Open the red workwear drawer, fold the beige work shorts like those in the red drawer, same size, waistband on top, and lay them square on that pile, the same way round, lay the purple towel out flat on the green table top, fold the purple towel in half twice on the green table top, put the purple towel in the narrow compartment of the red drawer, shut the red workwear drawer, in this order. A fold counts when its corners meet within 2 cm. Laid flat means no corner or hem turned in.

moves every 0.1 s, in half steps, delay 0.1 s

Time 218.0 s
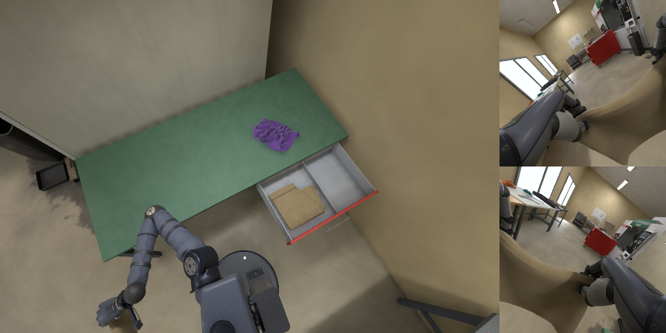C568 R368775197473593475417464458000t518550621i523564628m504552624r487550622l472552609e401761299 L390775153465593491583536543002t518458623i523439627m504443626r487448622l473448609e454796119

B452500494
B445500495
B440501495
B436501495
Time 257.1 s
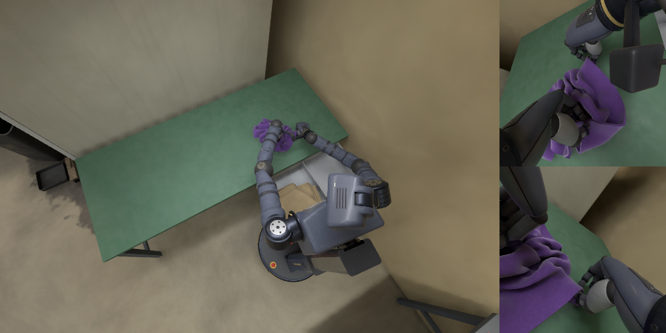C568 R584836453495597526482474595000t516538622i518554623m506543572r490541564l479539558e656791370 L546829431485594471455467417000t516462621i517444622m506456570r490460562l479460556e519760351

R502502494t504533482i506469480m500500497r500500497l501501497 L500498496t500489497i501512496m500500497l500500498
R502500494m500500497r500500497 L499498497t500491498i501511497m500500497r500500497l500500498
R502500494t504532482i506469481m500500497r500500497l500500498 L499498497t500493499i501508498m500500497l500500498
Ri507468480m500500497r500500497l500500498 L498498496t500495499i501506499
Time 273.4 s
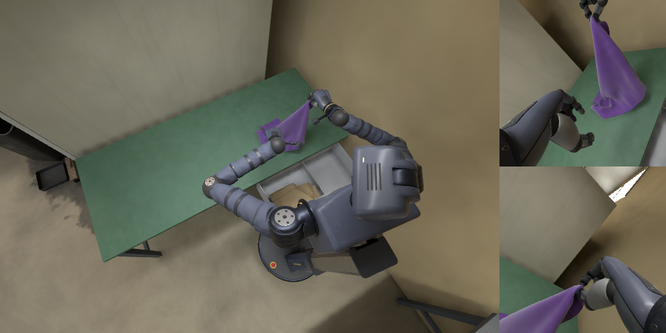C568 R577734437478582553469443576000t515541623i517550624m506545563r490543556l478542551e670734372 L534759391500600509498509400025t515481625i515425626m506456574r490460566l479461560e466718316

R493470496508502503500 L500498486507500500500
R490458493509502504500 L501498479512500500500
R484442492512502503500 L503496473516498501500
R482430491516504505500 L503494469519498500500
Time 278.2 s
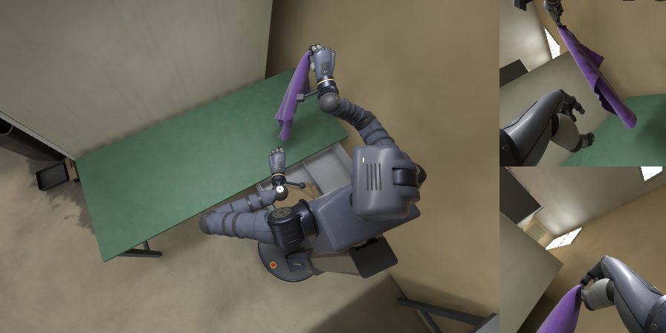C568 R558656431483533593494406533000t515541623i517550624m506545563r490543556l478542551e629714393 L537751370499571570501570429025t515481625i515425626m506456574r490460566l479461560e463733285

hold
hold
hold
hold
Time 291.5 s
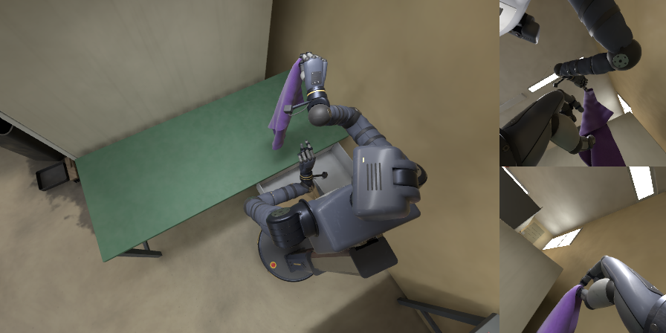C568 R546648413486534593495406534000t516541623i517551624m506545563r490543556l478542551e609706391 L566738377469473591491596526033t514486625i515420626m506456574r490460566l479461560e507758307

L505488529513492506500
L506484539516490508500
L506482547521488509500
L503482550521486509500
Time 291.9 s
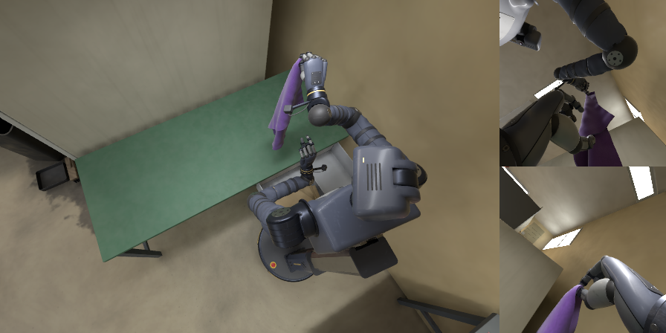C568 R546648413486534593495406534000t516541623i517551624m506545563r490543556l478542551e609706391 L567735385464460585484592536033t514486625i515420626m506456574r490460566l479461560e513756314

L501482550521486509500
L496482550521486511500
L495482552521486511500
L491484554521486511500
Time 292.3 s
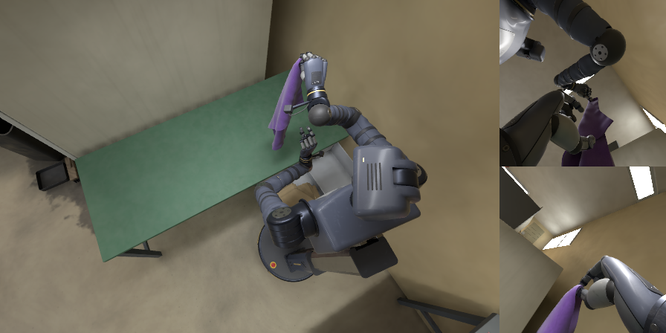C568 R546648413486534593495406534000t516541623i517551624m506545563r490543556l478542551e609706391 L566730396460444573473583548033t514486625i515420626m506456574r490460566l479461560e521751324

L491486554520488513500
L490486553518488512500
L489482550518488512500e549456549
L486476541513490509500e534456543
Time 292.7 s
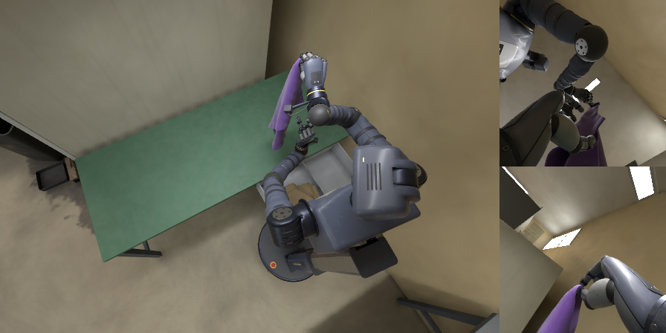C568 R546648413486534593495406534000t516541623i517551624m506545563r490543556l478542551e609706391 L564727406459430559461572557033t514486625i515420626m506456574r490460566l479461560e531743334

L488478526507494504500
L493488510
hold
hold
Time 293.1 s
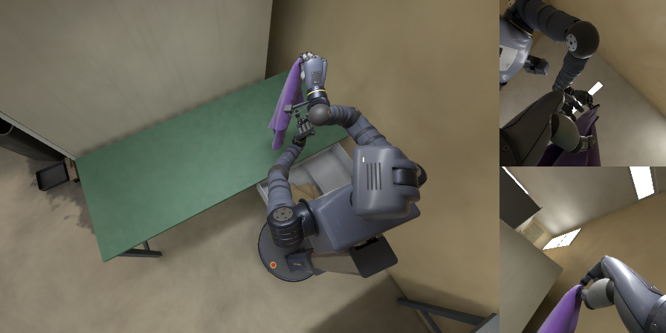C568 R546648413486534593495406534000t516541623i517551624m506545563r490543556l478542551e609706391 L563723410459428556458569559033t514486625i515420626m506456574r490460566l479461560e533739337

hold
hold
hold
hold
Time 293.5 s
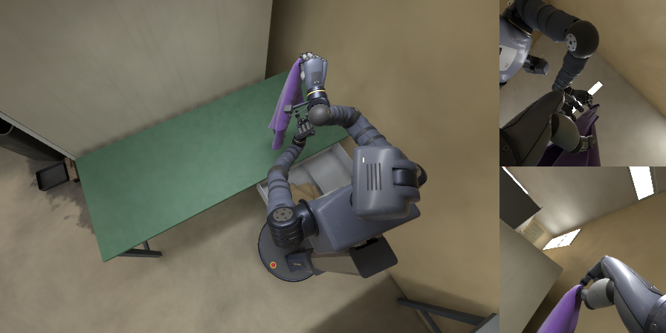C568 R546648413486534593495406534000t516541623i517551624m506545563r490543556l478542551e609706391 L563724410459428556458569558033t514486625i515420626m506456574r490460566l479461560e533739337

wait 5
Li500501500
L500498500
L499496502t500499500
L497490505500502500500
L494486506498504499500i500502500
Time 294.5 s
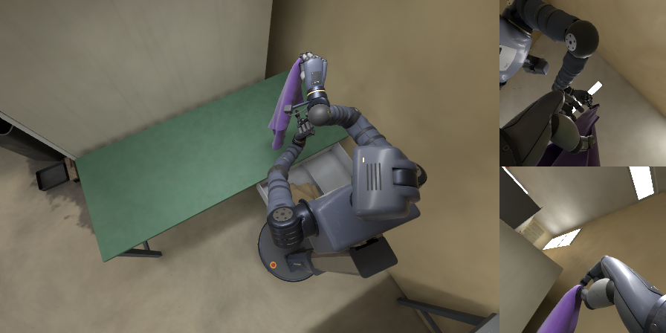C568 R546648413486534593495406534000t516541623i517551624m506545563r490543556l478542551e609706391 L562723410459428556458569558032t515486625i515421626m506456574r490460566l479461560e533739338

L494484506i500501500
L496482507498504499500t500498500i500502500
L497482505t500499500i500500499
L498482503498504499500i500502500
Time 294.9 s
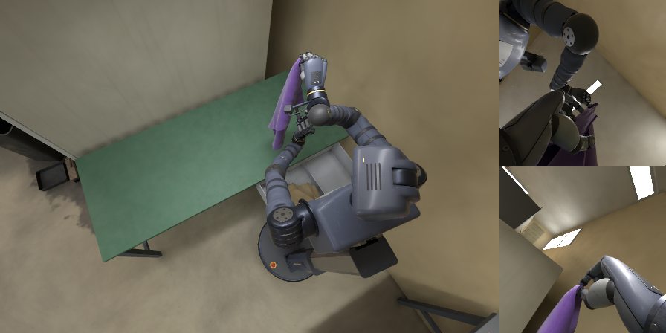C568 R546648413486534593495406534000t516541623i517551624m506545563r490543556l478542551e609706391 L561720412460429558460570559030t515484625i515422626m506456574r490460566l479461560e529738338

L498482503i500501500
L496482502t500499500
L496482502
L497482501i500501500
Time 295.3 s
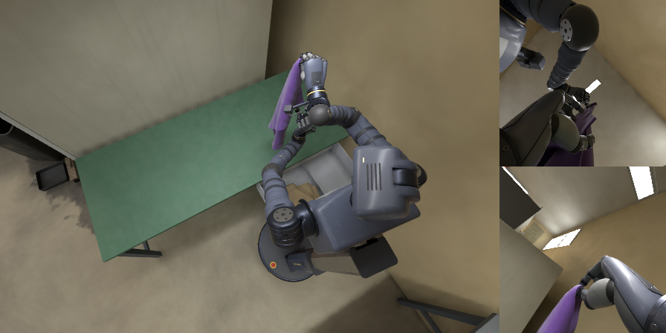C568 R546648413486534593495406534000t516541623i517551624m506545563r490543556l478542551e609706391 L561716412461430559461571559029t515484625i515423626m506456574r490460566l479461560e525737339

L499482497t501493499i501507499m500500499l500500499
L500482496t500496500i500504500m500500501l500501500
L504484493t501491499i501509499m500500499l500500499
L507486490t501483496i502517496m500500497r500500497l500500498
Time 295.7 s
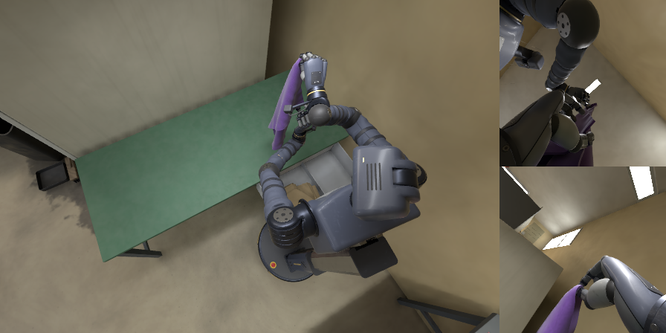C568 R546648413486534593495406534000t516541623i517551624m506545563r490543556l478542551e609706391 L561712412461430559461571559022t515479624i515428625m506456574r490460566l479461559e522737339

L504490491t500498500i500503500m500500501r500499500l500500501
L502494494t499506501i498492501m500500502l500500501
Li498489502r500500502
hold
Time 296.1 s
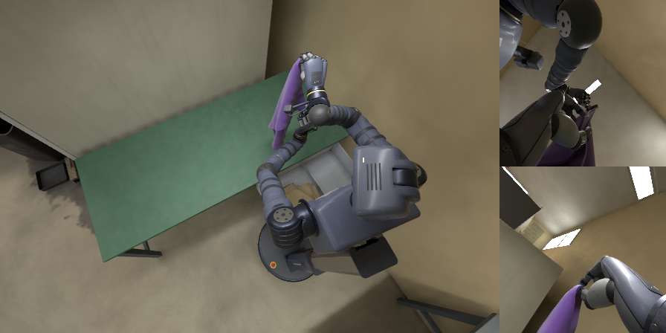C568 R546648413486534593495406534000t516541623i517551624m506545563r490543556l478542551e609706391 L561710411461430559461571559017t515475624i515431625m506457574r490459566l479461559e521737339

hold
hold
hold
hold
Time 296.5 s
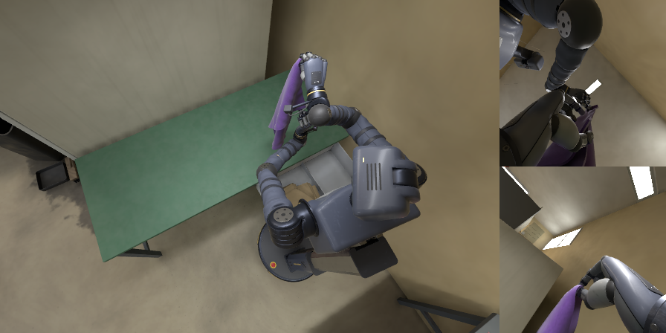C568 R546648413486534593495406534000t516541623i517551624m506545563r490543556l478542551e609706391 L561710411461430559461571559021t515478624i515428625m506456574r490460566l479461559e521737339

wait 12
Lt500499500i500501500
L500502500t501491499i501509499m500500499r500500499l500500499
L498504499t500497500i500503500m500500499r500499500l501500500
L498504499t500494499i500506499
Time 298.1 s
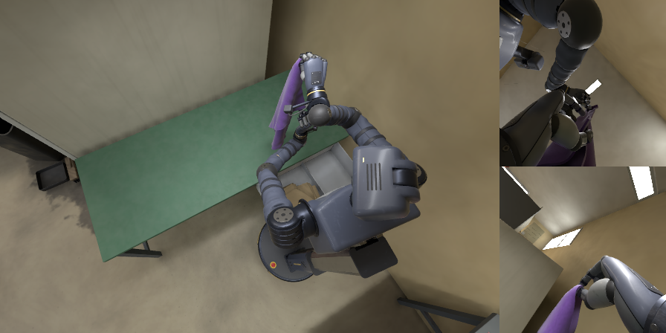C568 R546648413486534593495406534000t516541623i517551624m506545563r490543556l478542551e609706391 L561711411461430559461571559013t515473624i516433625m506456574r490460566l479461559e521737339

Lt501482495i502517495m500500498r500500498l500500498
L499502502t500498501i500503501m500500501r500501500l500500501
L497504501t500502502i500499502r500500501l500500501
L498504499t500497499i500503499m500500501r500500501l500500501
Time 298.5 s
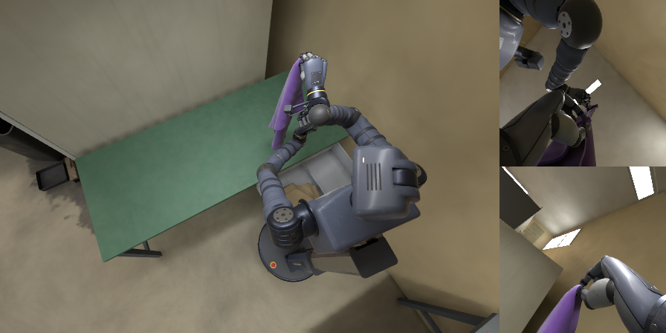C568 R546648413486534593495406534000t516541623i517551624m506545563r490543556l478542551e609706391 L561711411461429559461571559005t515468624i516439625m506457574r490460566l479461560e521737339

L498504499t502474490i504525489m500500497r500500497l500500498
Lt500499501i500501501m500500501r499500500l501500500
L500502500t500503501i499497501m500500501r500500501
L500504500t501484494i501515494m500500499r500499499l500500499
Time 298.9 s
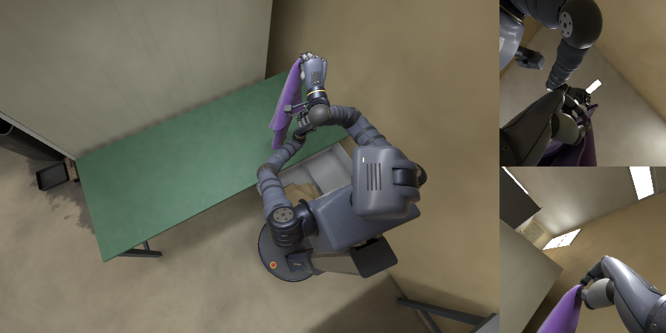C568 R546648413486534593495406534000t516541623i517551624m506545563r490543556l478542551e609706391 L561712411461429559461571559000t516463623i517443625m506457574r490460566l479461559e521737338

L497504501t504467483i506531482m500500497r500500497l500500497
L497504501t505464479i508534478m500500497r500500497
Lm500500497r500500497l501499497
Lt505465479m500500497r500500497
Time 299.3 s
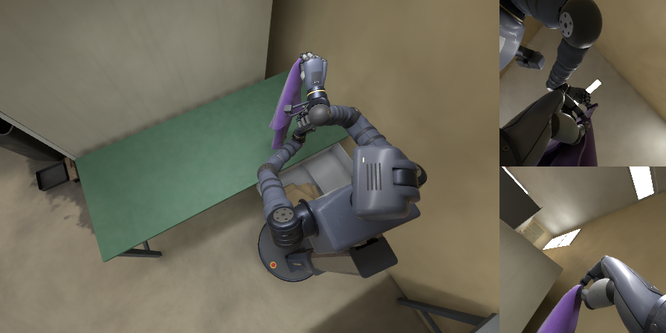C568 R546648413486534593495406534000t516541623i517551624m506545563r490543556l478542551e609706391 L560713411461429559461571559000t516459622i517446623m506456570r490460562l479461556e522737338

Li508534478m500500497r500500497l501499498
Lt505465479m500500497r500499497l500500498
Li508535478m500500497l500500498
Lm500500497r500499497l500500498
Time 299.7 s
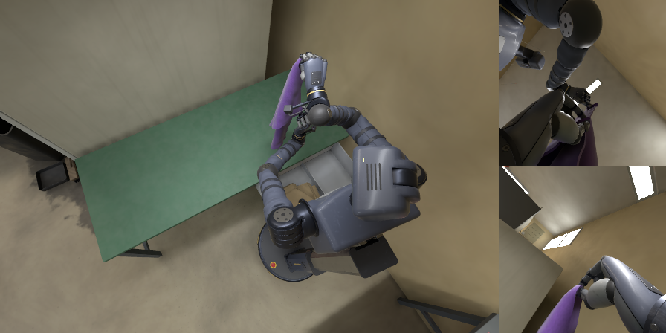C568 R546648413486534593495406534000t516541623i517551624m506545563r490543556l478542551e609706391 L560713411461430559461571559000t516459622i516445624m507456567r490459559l479460553e522737338

Lt505464479m500500497l500499498
Lr500499498
Lm500499498l500499499
Li508536477r499498499
hold
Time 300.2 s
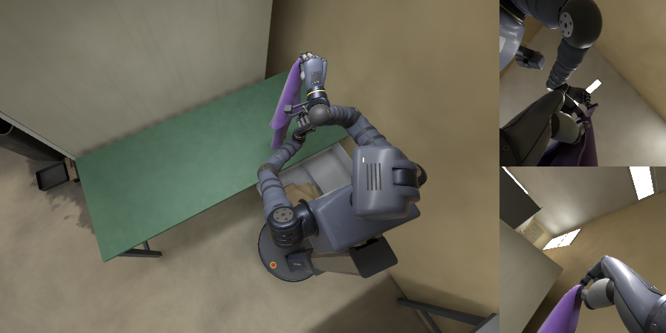C568 R546648413486534593495406534000t516541623i517551624m506545563r490543556l478542551e609706391 L560713411461430559461571559000t516459622i516445624m507455563r490457556l478458551e522737338

hold
hold
hold
hold
hold
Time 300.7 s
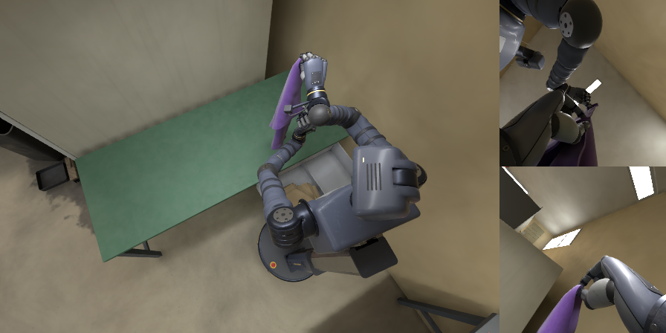C568 R546648413486534593495406534000t516541623i517551624m506545563r490543556l478542551e609706391 L560713411461430559461571559000t516459622i516445624m507455563r490457556l478458551e522737338

hold
hold
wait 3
R500500500 L502498494498502499500
L504498491495504497500
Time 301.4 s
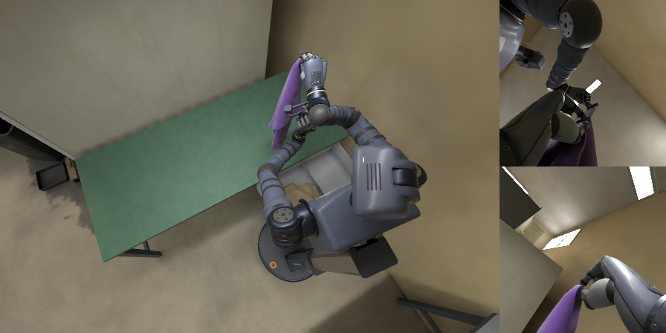C568 R546648413486534593495406534000t516541623i517551624m506545563r490543556l478542551e609706391 L560713411461430559461571559000t516459622i517445624m507455563r490457556l478458551e521737338

R501500503500498500500 L505496482492508495500
R502502504498498499500 L507494474488512492500
R504504505498498499500 L508492462484514487500
R505504508497496501500 L507488457480518483500
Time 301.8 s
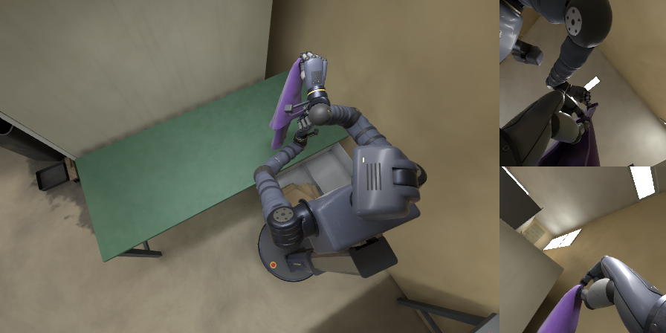C568 R546649414485535593495406534000t515541623i517551624m506545563r490543556l478542551e610706391 L562712407462436567469577556000t515458622i517446624m507455563r490457556l478458551e515740334

R506506509497496501500 L502486456478520483500
R509508508498496499500 L498484458479522484500
R510510507498496499500 L494484465480522483500
R510510507497496501500 L489486474479520481500
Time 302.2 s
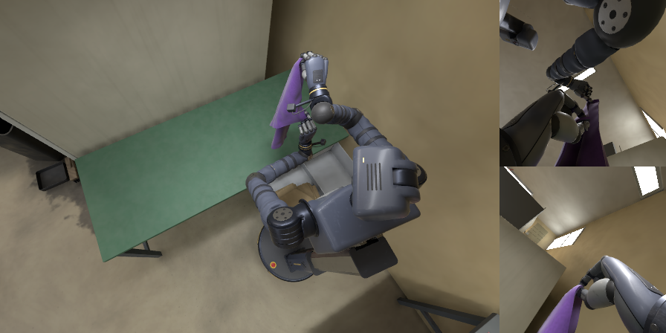C568 R548651416482536591493407536000t515541623i517551624m506545563r490543556l478542551e613709392 L562710398466453582487588545000t515458622i517446624m507455563r490457556l478458551e506744328

R513512506496496500500 L481484478478520483500t506465479
R515514507494494498500 L475484479479520484500
R515516507494492498500 L471484479480520483500
R516518508494492498500 L466482478480520483500
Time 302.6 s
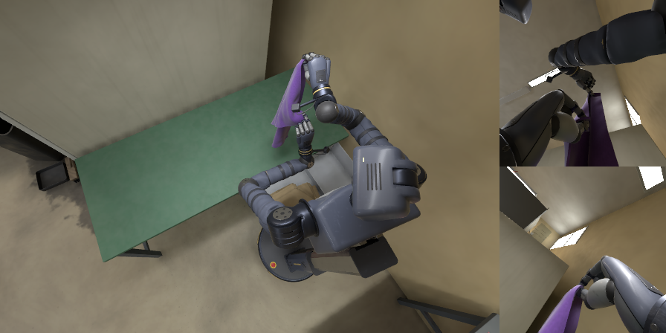C568 R550654417479540589491408539000t515541623i517551624m506545563r490543556l478542551e617712392 L558707394474472592505595530000t515457622i517446624m507455563r490457556l478458551e497745321

R519520508494494498500e532514502 L463480476480520483500e447490471
R521522509494494498500 L461482475479520481500e446486470
R519522508494492498500 L460480477479522481500
R517522506494492498500 L462480478479522481500
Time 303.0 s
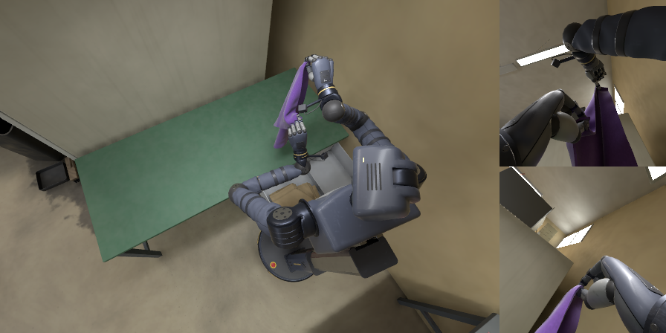C568 R554658419475544586488410542000t515542623i517551624m506545563r490543556l478542551e624715392 L550704390487490599521597513000t515457622i517446624m507455563r490457556l478458551e486743314

R516522505494494498500 L463480481480520483500
R516524505494494498500i508463475 L461480482479520484500
R517524504494492498500 L460478488478520483500
R517526504495492497500 L457478493478520483500
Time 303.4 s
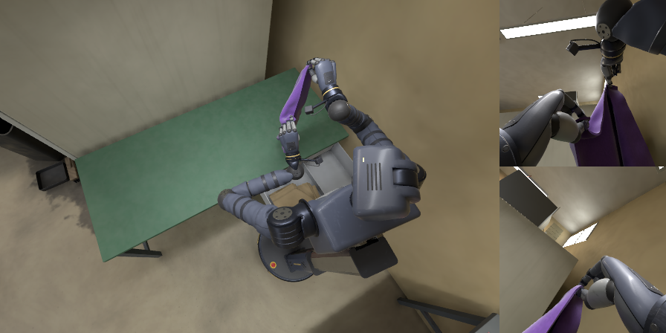C568 R557664420471548583484412546000t515542623i517551624m506545563r490543556l478542551e630719391 L543700386502507600534594493000t515456622i517446624m507455563r490457556l478458551e475738307

R517526504495492497500 L454478501479520481500e440448468
R517528504494492498500 L452478505479520481500e436438466
R516528501494492498500 L451476509478520483500e438434463
R514528500492494497500 L450478511478522483500
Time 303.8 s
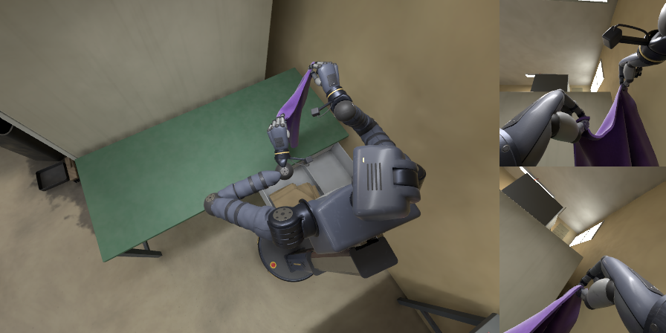C568 R561670421467552579480415548000t515541623i517551624m506545563r490543556l478542551e637723389 L533696386519521596543586472000t515456622i517445624m507455563r490457556l478458551e462726299

R514526500493494496500 L451478513478522483500
R513526499495492497500 L450478515478520483500
R513526499494492498500 L454480516478520483500
R512524500494494498500e532508492 L459482516478520483500
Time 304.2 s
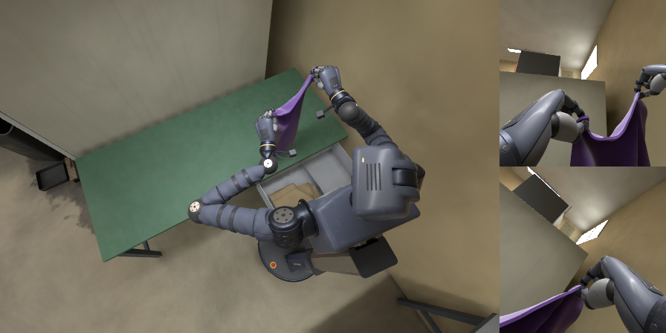C568 R563676421464556575475417550000t515541623i517551624m506545563r490543556l478542551e643727387 L523692389537533587547574452000t515456622i517446624m507455563r490457556l478458551e453711289

R512524500493494496500 L459482519478520483500
R508524498493494496500 L458484521478522483500
R508524498492494497500 L457486522476522482500
R508522498494494498500 L459486523479520481500
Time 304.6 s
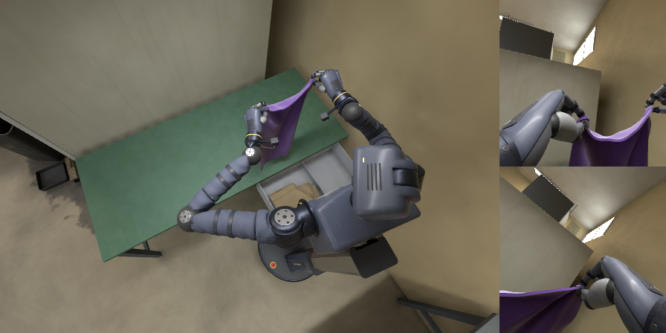C568 R566681420462561570471420553000t515542623i517551624m506545563r490543556l478542551e649728385 L516689393554540574547558434000t515456622i517446624m507455563r490457556l478458551e449700282

R507518497495496497500 L465486520482516484500
R506516499495496497500 L475490517486514489500
R504510500 L485492512490510493500
R503506499 L491496506493506496500
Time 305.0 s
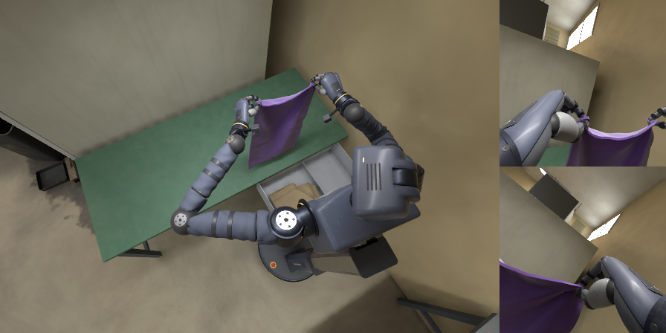C568 R567685420461564566468423555000t515542623i517551624m506545563r490543556l478542551e652729383 L509686397567542561544545422000t515456622i517445624m507455563r490457556l478458551e448692280

L496498502
L497500501
hold
hold
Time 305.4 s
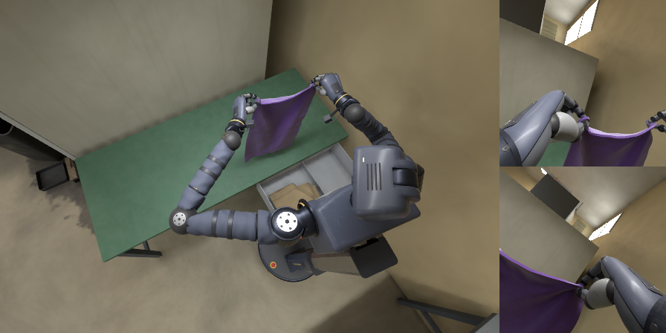C568 R567686420461564566468423555000t515542623i517551624m506545563r490543556l478542551e652729383 L508686397568542559543543420000t515456622i517445624m507455563r490457556l478458551e448691280

hold
hold
hold
hold
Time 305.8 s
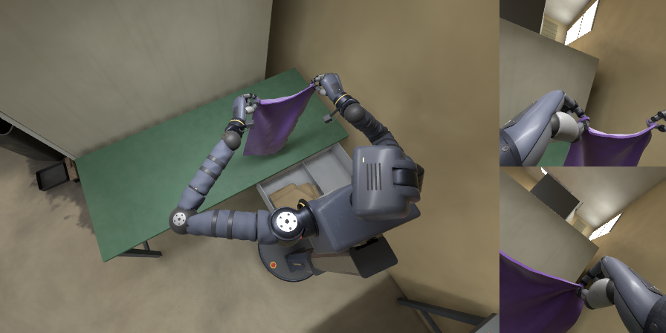C568 R567686420461564566468423555000t515542623i517551624m506545563r490543556l478542551e652729383 L509686397568542560543543420000t515456622i517445624m507455563r490457556l478458551e448691280

hold
hold
hold
hold
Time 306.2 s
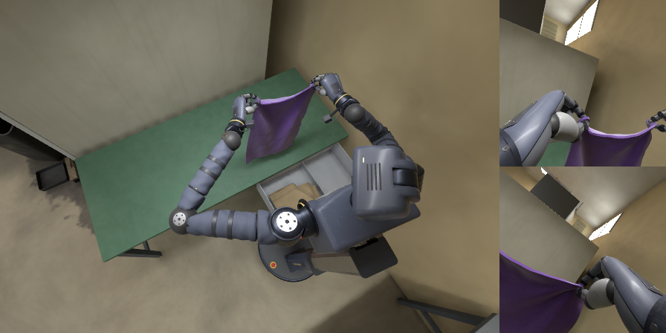C568 R567686420461564566468423555000t515542623i517551624m506545563r490543556l478542551e652729383 L508686397568542560543543420000t515456622i517445624m507455563r490457556l478458551e448691280

hold
hold
hold
hold
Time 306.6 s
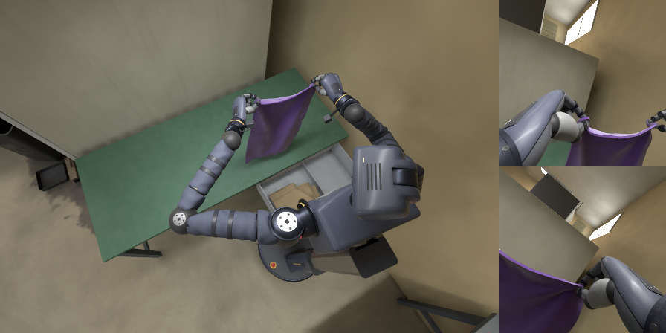C568 R567686420461564566468423555000t515542623i517551624m506545563r490543556l478542551e652729383 L509686397568542560543543420000t515456622i517445624m507455563r490457556l478458551e448691280

hold
hold
hold
hold
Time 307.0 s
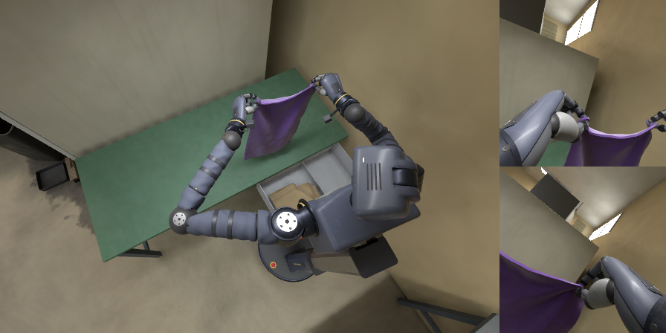C568 R567686420461564566468423555000t515542623i517551624m506545563r490543556l478542551e652729383 L509686397568542560543543420000t515456622i517445624m507455563r490457556l478458551e448691280

hold
hold
hold
hold
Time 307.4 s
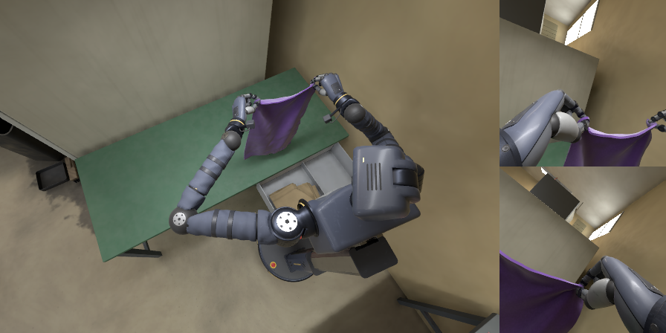C568 R567686420461564566468423555000t515542623i517551624m506545563r490543556l478542551e652729383 L509686397568542560543543420000t515456622i517445624m507455563r490457556l478458551e448691280

hold
hold
hold
hold
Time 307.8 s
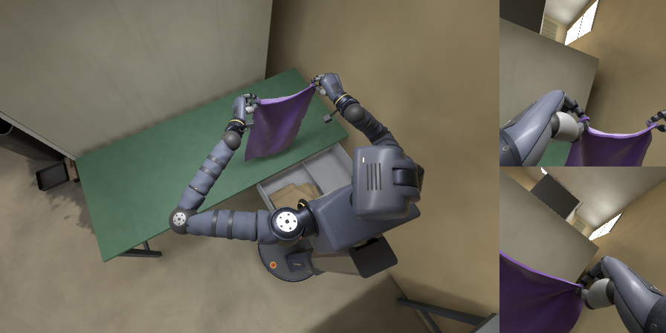C568 R567686420461564566468423555000t515542623i517551624m506545563r490543556l478542551e652729383 L509686397568542560543543420000t515456622i517445624m507455563r490457556l478458551e448691280

hold
hold
hold
hold
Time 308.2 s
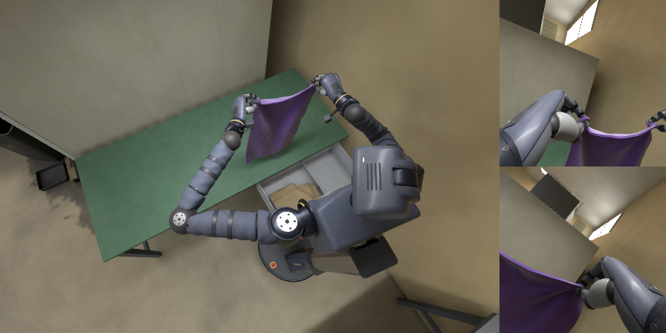C568 R567686420461564566468423555000t515542623i517551624m506545563r490543556l478542551e652729383 L508686397568542560543543420000t515456622i517445624m507455563r490457556l478458551e448691280

hold
hold
hold
hold
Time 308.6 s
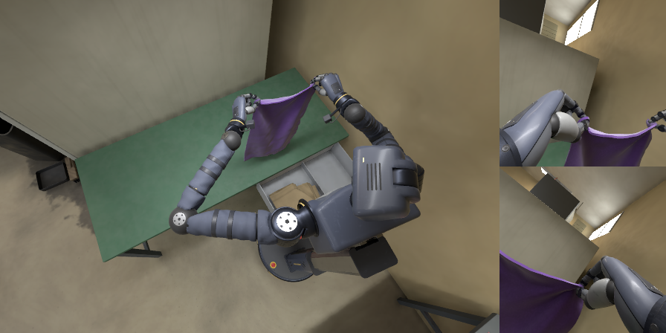C568 R567686420461564566468423555000t515542623i517551624m506545563r490543556l478542551e652729383 L508686397568542560543543420000t515456622i517445624m507455563r490457556l478458551e448691280

hold
hold
hold
hold
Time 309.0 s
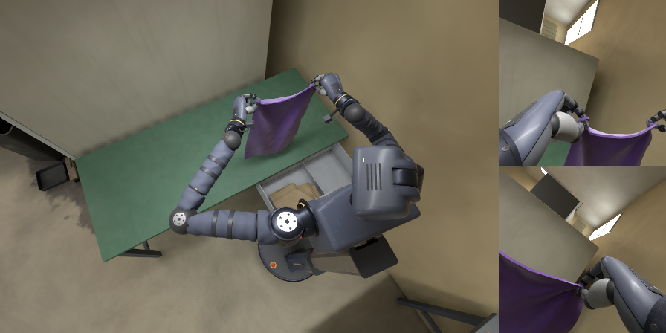C568 R567686420461564566468423555000t515542623i517551624m506545563r490543556l478542551e652729383 L508686397568542560543543420000t515456622i517445624m507455563r490457556l478458551e448691280

hold
hold
hold
hold
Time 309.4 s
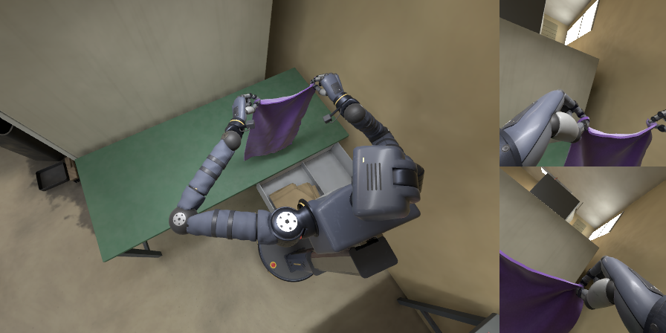C568 R567686420461564566468423555000t515542623i517551624m506545563r490543556l478542551e652729383 L509686397568542560543543420000t515456622i517445624m507455563r490457556l478458551e448691280

hold
hold
hold
hold
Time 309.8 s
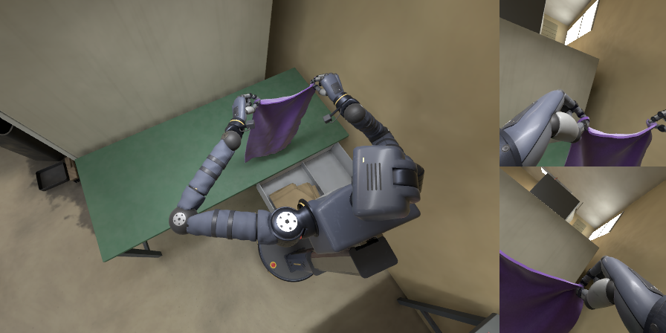C568 R567686420461564566468423555000t515542623i517551624m506545563r490543556l478542551e652729383 L509686397568542560543543420000t515456622i517445624m507455563r490457556l478458551e448691280

hold
hold
hold
hold
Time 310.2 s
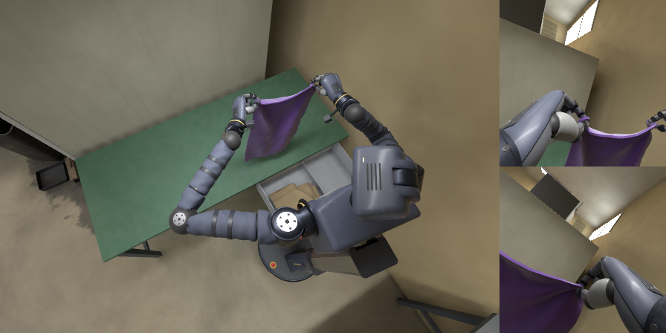C568 R567686420461564566468423555000t515542623i517551624m506545563r490543556l478542551e652729383 L509686397568542560543543420000t515456622i517445624m507455563r490457556l478458551e448691280

hold
hold
hold
B500500501
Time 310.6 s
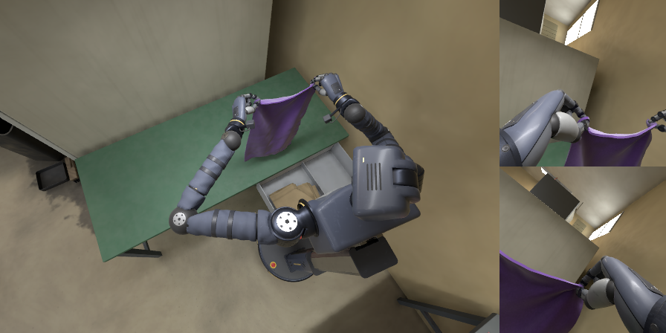C568 R567686420461564566468423555000t515542623i517551624m506545563r490543556l478542551e652729383 L509686397568542560543543420000t515456622i517445624m507455563r490457556l478458551e448691280

B499500505
B497500512
B495500520
B494500527
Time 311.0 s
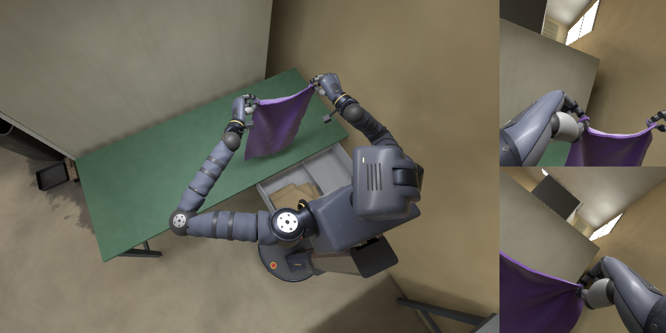C568 R564686419459564565467423555000t515542623i517551624m506545563r490543556l478542551e649729384 L506686395567542561545543421000t515456622i517445624m507455563r490457556l478458551e448691275

L497498493 B492500534
R498498496 B491500540
B489500546
L501500498498500499500 B488499552
